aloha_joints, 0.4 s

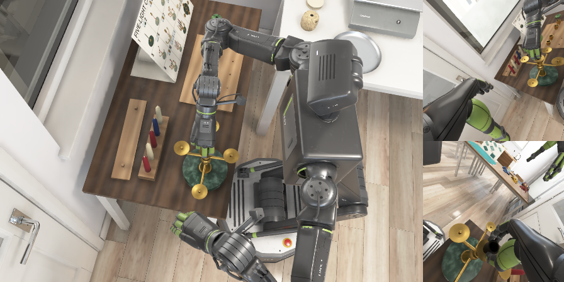R joints 73 32 -66 122 85 -73 0, 341 9 233, 1 -1 -100, 6 100 -1, 22, tips 14 29 124, 24 65 125, 6 67 125, -10 40 62, -21 39 56. L joints 71 79 -27 115 108 -94 0, 361 324 400, 0 0 -100, -76 64 0, 96, tips 15 12 123, 21 -106 124, 4 -106 125, -13 -107 122, -28 -104 102. Torso joints 406. Base. Camera 382 533 1448, -4 -41 -91, -100 -1 5
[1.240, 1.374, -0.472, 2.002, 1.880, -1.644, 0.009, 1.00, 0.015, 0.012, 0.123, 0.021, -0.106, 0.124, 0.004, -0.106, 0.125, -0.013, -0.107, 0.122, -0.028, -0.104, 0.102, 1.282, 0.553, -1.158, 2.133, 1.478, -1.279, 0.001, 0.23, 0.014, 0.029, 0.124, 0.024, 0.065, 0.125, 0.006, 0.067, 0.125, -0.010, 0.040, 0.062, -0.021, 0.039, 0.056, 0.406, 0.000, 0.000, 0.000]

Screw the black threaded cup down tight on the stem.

[1.243, 1.370, -0.472, 2.001, 1.878, -1.647, 0.010, 1.00, 0.015, 0.012, 0.123, 0.021, -0.106, 0.124, 0.004, -0.106, 0.125, -0.013, -0.107, 0.122, -0.028, -0.104, 0.102, 1.309, 0.474, -1.213, 2.337, 1.006, -1.551, 0.962, 0.08, 0.016, 0.044, 0.119, 0.023, 0.058, 0.123, 0.006, 0.057, 0.122, -0.010, 0.041, 0.058, -0.021, 0.040, 0.053, 0.405, 0.000, 0.000, 0.000]
